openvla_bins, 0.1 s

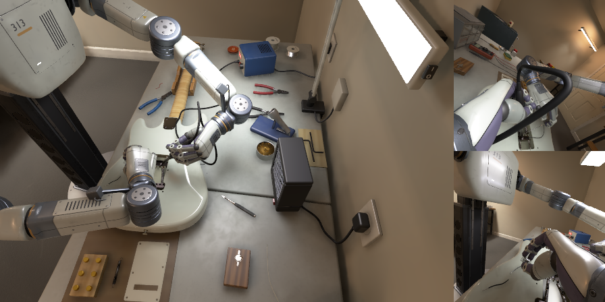R -284 29 746, -50 7 86, 9 -99 13, 8, tips 15 33 124, 24 56 126, 7 56 125, -10 43 55, -22 42 51. L -151 -12 704, -97 19 16, -5 -78 63, 0, tips 14 -49 121, 21 -50 124, 4 -49 123, -13 -59 120, -28 -47 108. Base. Camera 716, 0 -61 -79

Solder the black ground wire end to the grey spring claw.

127 128 128 128 128 128 0 128 128 128 128 128 128 128 128 128 128 128 128 128 128 128 128 128 128 128 128 128 0 128 128 128 128 128 128 128 128 128 128 128 128 128 128 128 128 128 128
